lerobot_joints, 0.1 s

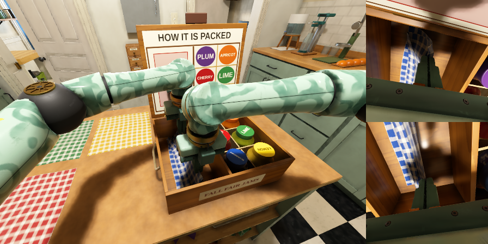R joints 116 21 -98 112 130 -99 103, 431 -42 90, 1 0 -100, 27 -96 0, 2. L joints 109 3 -95 61 132 -108 108, 595 7 88, 1 1 -100, 27 -96 -1, 2. Torso joints 229. Base. Head 0 38. Camera 201 0 435, 79 0 -62, 0 -100 0
{"right_j1.pos": 116.3, "right_j2.pos": 21.2, "right_j3.pos": -98.4, "right_j4.pos": 111.6, "right_j5.pos": 130.1, "right_j6.pos": -98.8, "right_j7.pos": 103.4, "right_grip.pos": 2, "left_j1.pos": 109.3, "left_j2.pos": 3.4, "left_j3.pos": -95.3, "left_j4.pos": 61.0, "left_j5.pos": 131.5, "left_j6.pos": -107.9, "left_j7.pos": 107.7, "left_grip.pos": 2, "t1.pos": 228.8, "forward.pos": 0.0, "left.pos": 0.0, "turn_left.pos": 0.0, "pan.pos": 0.1, "tilt.pos": 38.1}

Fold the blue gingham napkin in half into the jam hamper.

{"right_j1.pos": 118.0, "right_j2.pos": 19.3, "right_j3.pos": -97.8, "right_j4.pos": 110.6, "right_j5.pos": 132.4, "right_j6.pos": -99.2, "right_j7.pos": 104.2, "right_grip.pos": 0, "left_j1.pos": 110.7, "left_j2.pos": 5.5, "left_j3.pos": -95.1, "left_j4.pos": 63.3, "left_j5.pos": 133.1, "left_j6.pos": -109.1, "left_j7.pos": 108.6, "left_grip.pos": 0, "t1.pos": 228.8, "forward.pos": 0.0, "left.pos": 0.2, "turn_left.pos": 0.0, "pan.pos": 0.2, "tilt.pos": 38.0}
